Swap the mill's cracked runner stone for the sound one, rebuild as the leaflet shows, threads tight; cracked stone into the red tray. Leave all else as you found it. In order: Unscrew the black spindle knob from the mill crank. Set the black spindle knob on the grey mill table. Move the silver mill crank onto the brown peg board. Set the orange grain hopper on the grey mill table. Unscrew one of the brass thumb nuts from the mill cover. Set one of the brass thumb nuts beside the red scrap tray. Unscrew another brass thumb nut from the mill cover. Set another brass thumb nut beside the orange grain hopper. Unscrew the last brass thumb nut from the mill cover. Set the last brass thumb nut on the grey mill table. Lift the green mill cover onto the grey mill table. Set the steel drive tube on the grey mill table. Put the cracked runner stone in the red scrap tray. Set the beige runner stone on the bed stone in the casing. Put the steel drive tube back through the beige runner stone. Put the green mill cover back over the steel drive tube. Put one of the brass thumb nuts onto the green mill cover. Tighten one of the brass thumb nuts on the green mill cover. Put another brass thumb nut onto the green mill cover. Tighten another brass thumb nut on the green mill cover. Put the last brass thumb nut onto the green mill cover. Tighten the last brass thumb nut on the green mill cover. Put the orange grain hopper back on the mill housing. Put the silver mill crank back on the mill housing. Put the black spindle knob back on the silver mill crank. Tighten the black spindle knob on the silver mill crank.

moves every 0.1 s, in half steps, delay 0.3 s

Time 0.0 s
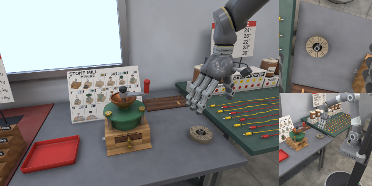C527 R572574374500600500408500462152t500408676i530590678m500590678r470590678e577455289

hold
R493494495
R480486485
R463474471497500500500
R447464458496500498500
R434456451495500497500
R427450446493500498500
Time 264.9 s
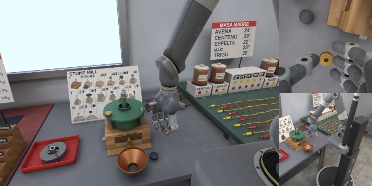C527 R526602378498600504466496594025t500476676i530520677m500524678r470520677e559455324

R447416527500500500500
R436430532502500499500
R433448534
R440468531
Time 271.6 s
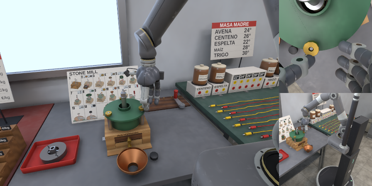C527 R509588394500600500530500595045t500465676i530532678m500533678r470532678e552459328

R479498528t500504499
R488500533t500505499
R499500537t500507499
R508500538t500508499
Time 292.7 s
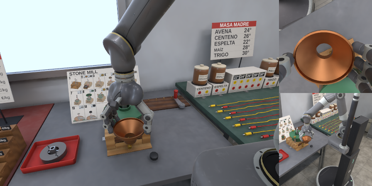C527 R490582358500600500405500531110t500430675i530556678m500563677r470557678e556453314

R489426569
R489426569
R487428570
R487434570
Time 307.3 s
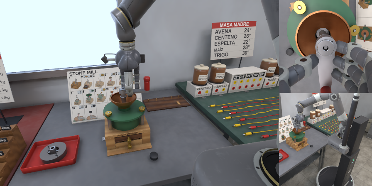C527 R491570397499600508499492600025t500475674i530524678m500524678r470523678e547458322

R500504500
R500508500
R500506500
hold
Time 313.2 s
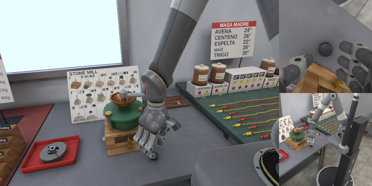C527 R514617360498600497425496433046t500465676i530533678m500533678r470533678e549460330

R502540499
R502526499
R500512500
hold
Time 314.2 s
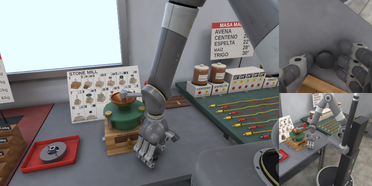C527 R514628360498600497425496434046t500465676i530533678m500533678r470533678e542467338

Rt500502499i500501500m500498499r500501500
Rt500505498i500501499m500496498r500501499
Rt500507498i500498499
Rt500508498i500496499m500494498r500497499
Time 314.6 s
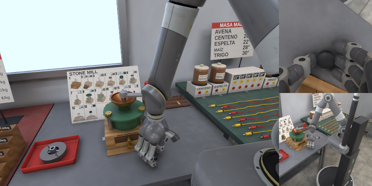C527 R514628360497600497425496434033t500471676i530525678m500527679r470525678e542467338

Rt500506498
Rm500492498r500498500
Rr500498500
R500498500t500505499
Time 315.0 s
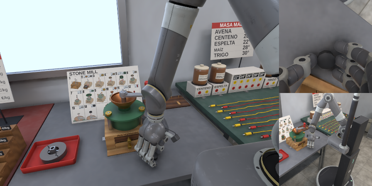C527 R514628360498600497425496434031t500473675i530524677m500528678r470524677e542467338

R500484500i500499500
R500466503
R495442507
R490422513
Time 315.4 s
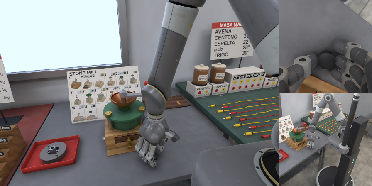C527 R514627360498600497425496434031t500474675i530522677m500528678r470522677e543466337

R484408518
R481402524
R479402525
R479402525
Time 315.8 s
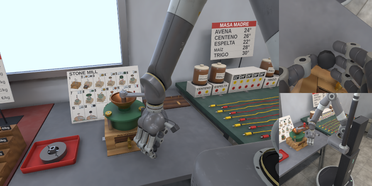C527 R513613362497600498425496434031t500474675i530521677m500528678r470522677e552458327

R477402526
R477402529
R474406532
R471408534497500500500
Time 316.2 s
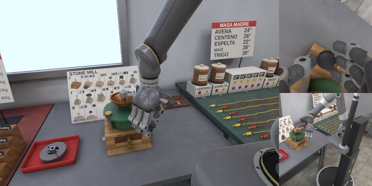C527 R508591368497600498425496434031t500474675i530521677m500528678r470522677e560453317

R471414537
R471422537
R471436534
R471450534
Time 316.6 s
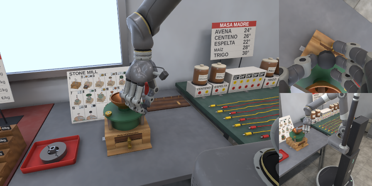C527 R503571374497600497425496434031t500474675i530521677m500528678r470522677e562452314

R463472546
R453490556e460522549
R447506564498500501500e452530558
R448516563498500501500
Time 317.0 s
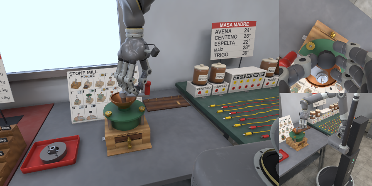C527 R497558381497600497425496434031t500474675i530521677m500528678r470522677e561452316

R465524546
R482526525
R494516508
hold
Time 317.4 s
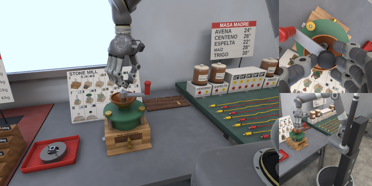C527 R485559395498600495425495434031t500474675i530521677m500528678r470522677e549460330

hold
hold
R500502500
R500504500
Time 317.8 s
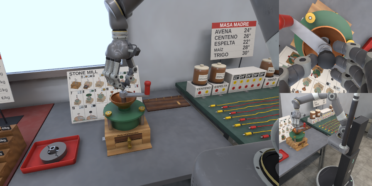C527 R484562397497600495425495434031t500474675i530521677m500528678r470522677e549461331

R500510500
R500512500
R500514500
R503512500502506499500
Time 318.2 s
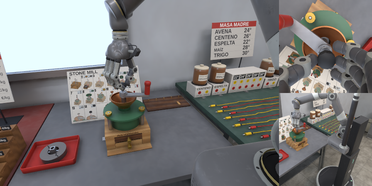C527 R484563397497600496425495434031t500474675i530521677m500528678r470522677e548461332

R503508500502542499500
R502502499500580500500
R502500499500596500500t500505499i500499500m500490498r500499500
R500500497500598500500
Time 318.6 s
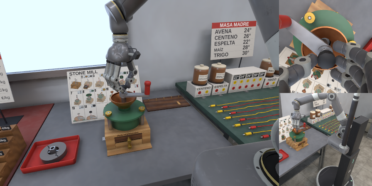C527 R484566397497600496421496438031t500474675i530521677m500528678r470522677e548461331

R500500497500598500500
R500500497500598500500
R500500497500596500500
R500500497501594502500
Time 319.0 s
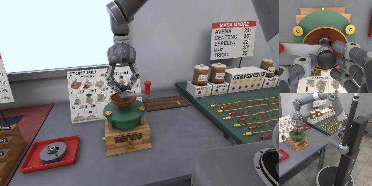C527 R484566397496600499400496496030t500474675i530521677m500527679r470521677e547460328

R499500498501586502500
R499500498500550500500
hold
R500500500500502500500
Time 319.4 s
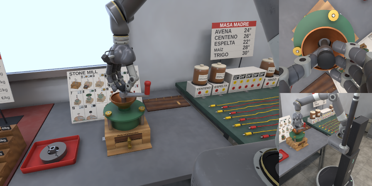C527 R484566397496600503429495571030t500473676i530520677m500527679r470521677e545459324

hold
hold
Rt500505499m500493498
Rt500501500m500498500
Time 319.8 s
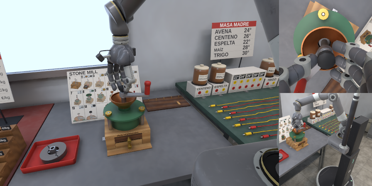C527 R484566397496600503440495580033t500472676i530521677m500528679r470521677e544459324

Rt500499500i500501500m500501500r500501500
Rt500498500i500503500m500502500r500503500
Rt500496500i500504500m500503500r500504500
Rt500495500i500506500m500504500r500506500
Rt500490500i500512501m500507500r500511501
Rt500493500m500506499r500510501
Rt500495500i500508501m500504499r500508501
Rm500501499
R500500500500490500500i500502500
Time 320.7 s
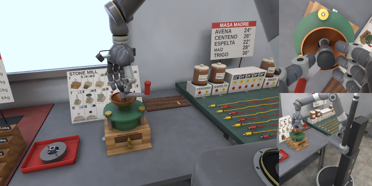C527 R484566397496600503440495580045t500466676i530529678m500533679r470529677e544459324

R498498501499454498500e497502505
R496498501497420497500
R493498501499404496500
R493498501499402496500
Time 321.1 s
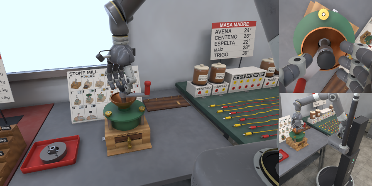C527 R484566397496600503438495578050t500463676i530535678m500535678r470535678e544459324

R483498498499402496500
R475500492500412497500
R479500478502448499500
R483500467
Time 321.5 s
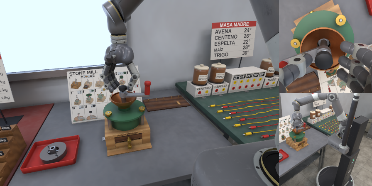C527 R482565397499600500401499512050t500463676i530535678m500535678r470535678e544461328

R477502465500498500500t500507499
R465500469t500509499
R459500479t500511498
R456500490t500512498
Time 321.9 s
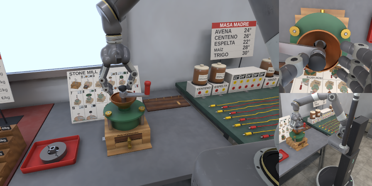C527 R479565392500600500402500480056t500456677i530535678m500535678r470535678e544461327

R446500497t500512498
R448502509t500505499
R460500546t500498500
R482500576t500496501
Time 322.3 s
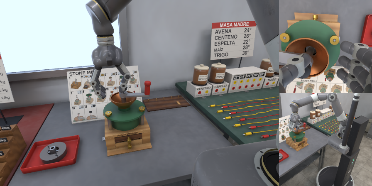C527 R470565388500600500402500480048t500464675i530535678m500535678r470535678e540463328

R525502565t500496501
R556500534
R556496508
R540498501t500499500
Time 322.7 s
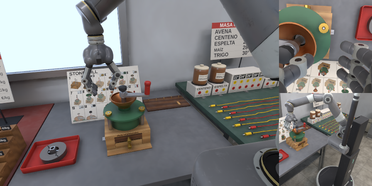C527 R464566399501600500402501480048t500464675i530535678m500535678r470535678e535469335

R531504490
R530502480t500496501
R526500466t500495501
R516502456
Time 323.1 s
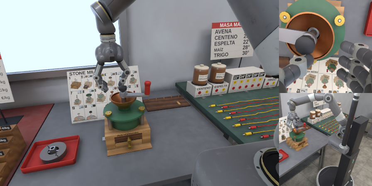C527 R474565402500600500402500479047t500466675i530535678m500535678r470535678e541465334

R500502453
R489502455
R477500462t500506499
R467500473t500509499e484502487
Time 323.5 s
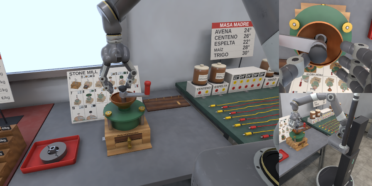C527 R480565398500600501402500479055t500458677i530535678m500535678r470535678e544462330

R461500480t500511498
R456500490t500513498
R448500496t500513498
R447500507t500509499
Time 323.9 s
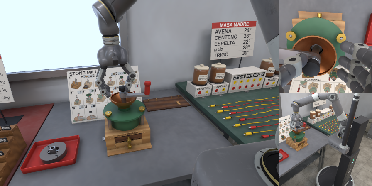C527 R476566389500600500402500480058t500454677i530535678m500535678r470535678e542461326

R457500543t500501500
R481500575t500497501
R523502566t500495501
R553500534
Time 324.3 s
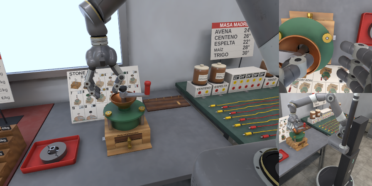C527 R465565389500600500402500480045t500467675i530535678m500535678r470535678e536466331

R554496510
R540498501
R531504490
R529502479t500496500
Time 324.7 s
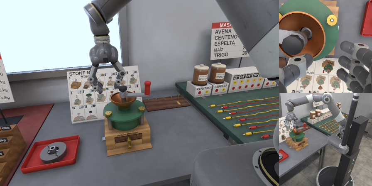C527 R471565401500600500402500480048t500464676i530535678m500535678r470535678e538467334

R526502466
R517502458t500498500
R500502453
R489502455t500504500
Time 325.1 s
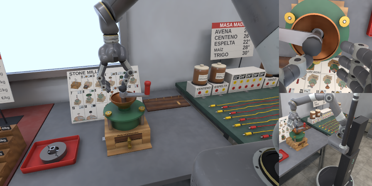C527 R478565401500600501402500479051t500461676i530535678m500535678r470535678e543463331

R477500462t500507500
R468500470t500509499
R459500479t500511499
R454500488t500513499
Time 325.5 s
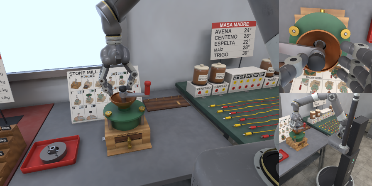C527 R479566392500600500402500480058t500455676i530535678m500535678r470535678e544461327

R448500496t500513498
R448502509t500507499
R459500544t500499500
R481500575t500496500
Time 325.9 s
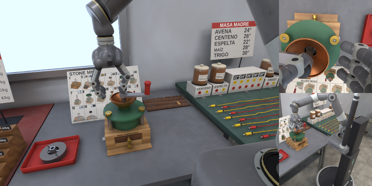C527 R471566388500600500402500480049t500463676i530535678m500535678r470535678e540463328

R523502566
R555502535t500497500
R555496507
R540498498
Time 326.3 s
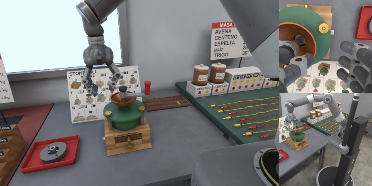C527 R463566397501600500402501480047t500465675i530535678m500535678r470535678e535468334

R531502490t500498501
R530500480t500496501
R526500466t500496501
R517502460
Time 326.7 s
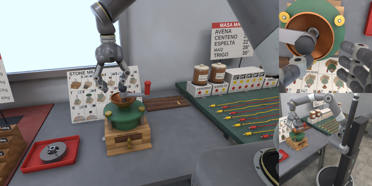C527 R474566402500600501402500479047t500465675i530535678m500535678r470535678e541465334

R503500472
R497500487t500504500
Rt500505499
Rt500507499
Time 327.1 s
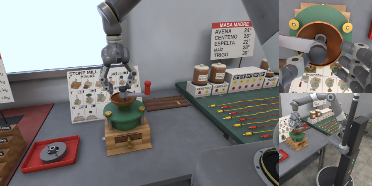C527 R480566397500600501402500479055t500457676i530535678m500535678r470535678e544462330

R495500491t500508499
R492500478t500509499
R487500465t500509499
R476500461t500511498
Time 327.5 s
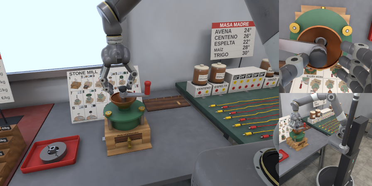C527 R480566396500600500402500480055t500457676i530535678m500535678r470535678e544462330

R465500469t500512498
R459500482t500513498
R454500491t500513498
R446500497t500511498e468516505
